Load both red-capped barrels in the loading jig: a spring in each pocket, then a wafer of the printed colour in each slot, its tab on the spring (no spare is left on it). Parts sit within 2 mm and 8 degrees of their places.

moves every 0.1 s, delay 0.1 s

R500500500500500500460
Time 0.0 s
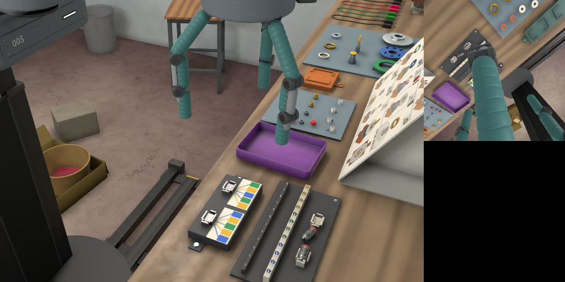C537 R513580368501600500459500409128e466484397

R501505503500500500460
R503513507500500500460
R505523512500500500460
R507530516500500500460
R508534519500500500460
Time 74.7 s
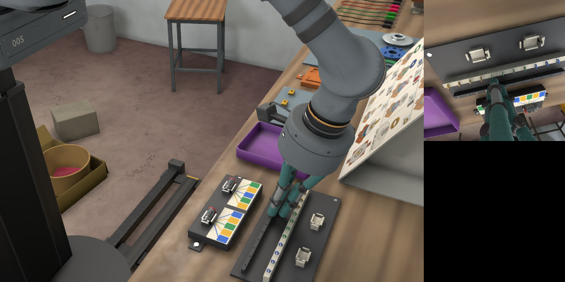C537 R531643390477597511508513401008e503537398

hold
hold
hold
hold
hold
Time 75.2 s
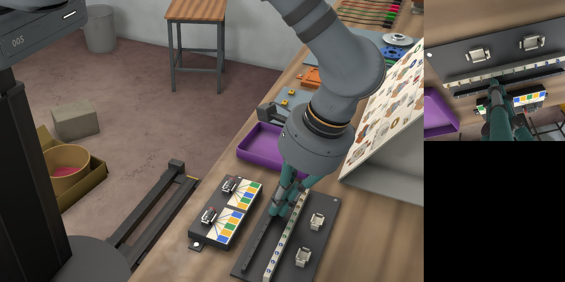C537 R531643390477597511508513401003e503537398

hold
hold
hold
hold
R500495500
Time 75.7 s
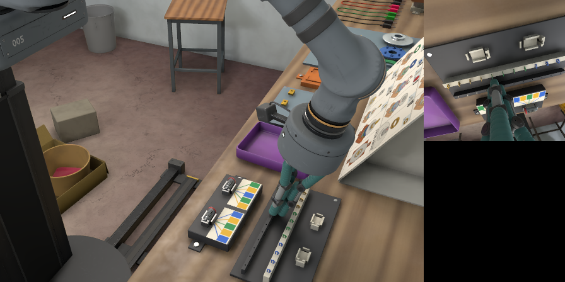C537 R531643390477597511508513401002e503537398

R497490502
R485487511501500499500
R471487521503500499500
R462488527504500499500
R461492527504500499500
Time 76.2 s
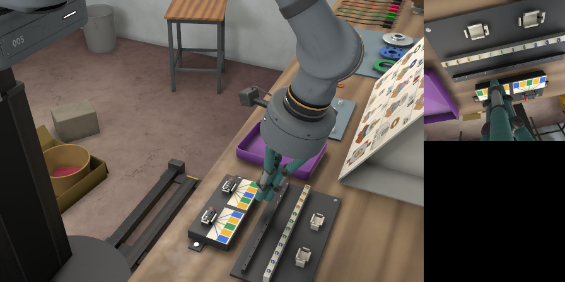C537 R523638396479597513509515401002e501526399

R473496520503500500500
R486500510502500501500
R495503503502500501500
R498505501
R500504500
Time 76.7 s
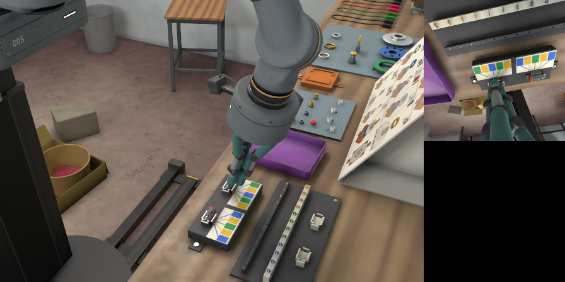C537 R513637402480596517509519402002e498516400

R500503500
hold
hold
hold
R499502500
R499503501
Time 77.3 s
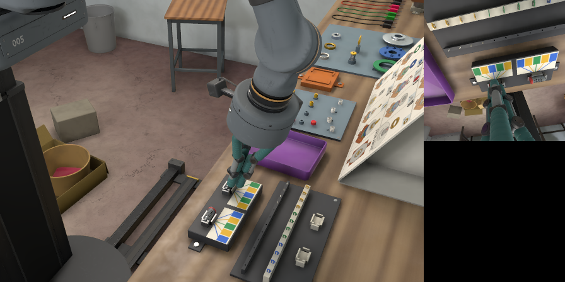C537 R513638402480596517509519402002e498517400

R499503501
hold
hold
R500500500
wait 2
R500500500500500500510
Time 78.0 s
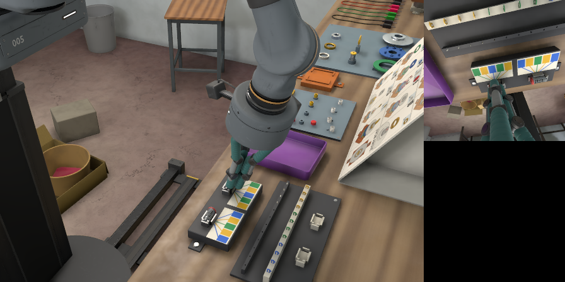C537 R513639403480596517509519402002e498518400

R500500500500500500503
hold
hold
hold
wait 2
R499497500
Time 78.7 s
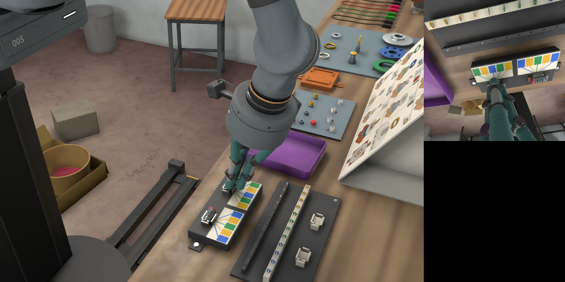C537 R513639403480596517509519402008e498518400

R502494499
R517495492498500501500
R533500485497500501500
R542506482496500502500
R542510482496500502500
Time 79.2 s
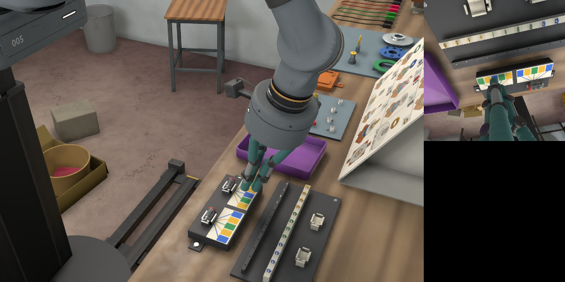C537 R522637399479597514508516402008e500520400

R530509487497500501500
R516506493
R507506497
R502507499
R501506500
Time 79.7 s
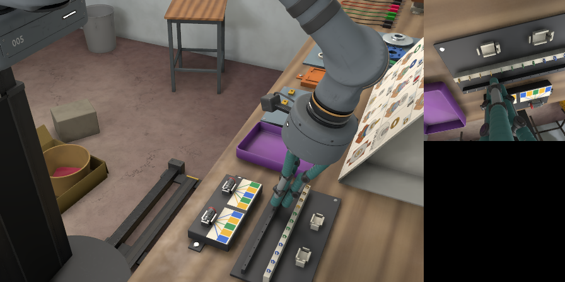C537 R533641394477597511508513401008e504536401

R501504500
hold
hold
R500500500500500500492
hold
hold
